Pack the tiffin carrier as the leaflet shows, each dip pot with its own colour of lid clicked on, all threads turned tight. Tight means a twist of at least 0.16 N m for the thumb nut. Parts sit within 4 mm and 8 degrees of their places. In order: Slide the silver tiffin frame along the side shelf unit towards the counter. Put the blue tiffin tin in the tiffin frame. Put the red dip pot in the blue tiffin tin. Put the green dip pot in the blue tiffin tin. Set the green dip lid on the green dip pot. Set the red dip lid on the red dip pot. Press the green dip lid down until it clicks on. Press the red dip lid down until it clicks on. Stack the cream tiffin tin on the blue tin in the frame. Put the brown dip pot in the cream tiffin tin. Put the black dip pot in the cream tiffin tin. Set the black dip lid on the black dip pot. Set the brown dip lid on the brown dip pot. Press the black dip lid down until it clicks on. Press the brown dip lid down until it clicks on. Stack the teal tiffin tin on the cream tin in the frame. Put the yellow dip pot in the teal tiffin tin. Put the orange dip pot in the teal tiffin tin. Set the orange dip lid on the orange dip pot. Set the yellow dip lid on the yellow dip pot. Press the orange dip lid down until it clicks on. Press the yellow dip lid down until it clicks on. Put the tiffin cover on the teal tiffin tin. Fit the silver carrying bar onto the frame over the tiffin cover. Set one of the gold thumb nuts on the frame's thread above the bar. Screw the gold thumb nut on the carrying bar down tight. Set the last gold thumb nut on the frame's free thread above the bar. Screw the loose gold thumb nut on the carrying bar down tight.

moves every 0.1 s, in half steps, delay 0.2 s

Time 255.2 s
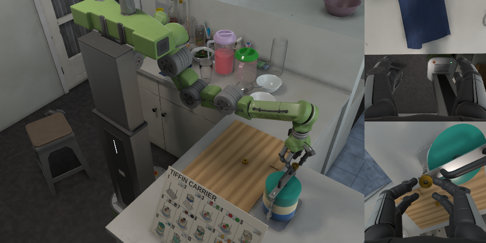C541 R597761482500600500408500461029t519478647i518523647m482522647r482478647e535715526 L459774713500600500575500433126t518574647i518426647m482426647r482574647e420738652

R498498500500502500500t500504499i500494498m500497499r500503499
R498498500500510500500t500508497i500487496m500491497r500509497e502494500 Le500502500
R504498501500548500500t500512495i500481493m500486494r500513494
R510498500500592500500t500512495i500481493r500513495
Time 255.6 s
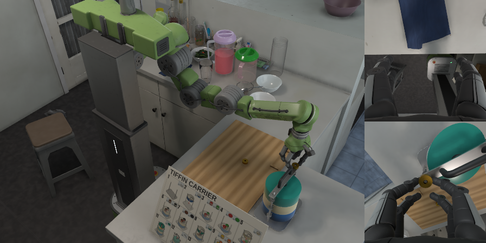C541 R597761482500600500407500463024t519481647i518521648m482517647r482483646e536714526 L459774713500600500575500433126t518574647i518426647m482426647r482574647e420738652

R516498497500618500500t500514495i500480492m500490496r500510496
R515498494500624500500m500495498r500505498
R515498490500624498500
R512498486498626498500
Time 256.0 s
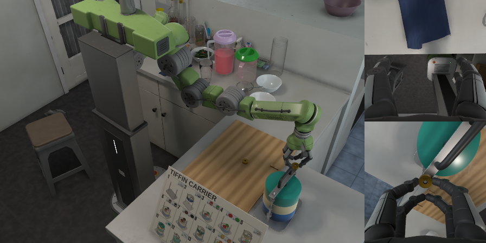C541 R599761482500600500401500516022t519482647i518519647m482506642r482494642e538716525 L459774713500600500575500433126t518574647i518426647m482426647r482574647e420738652

R508498485498626500500
R503498481500626500500
R499498480500626500500
R495498481500618498500
